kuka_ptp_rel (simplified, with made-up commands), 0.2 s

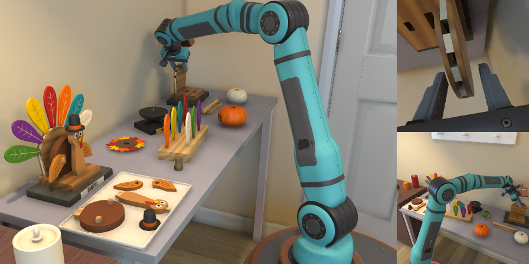R joints 30 18 87 -40 59 75, 731 -531 139, 1 -64 -77, 100 1 0, 40. Base. Camera 109 1137 556, 28 -88 -37, -95 -31 2

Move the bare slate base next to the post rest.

PTP_REL {A1 0.00, A2 0.09, A3 -0.10, A4 0.09, A5 0.06, A6 -0.08}
GRIP(0.1)
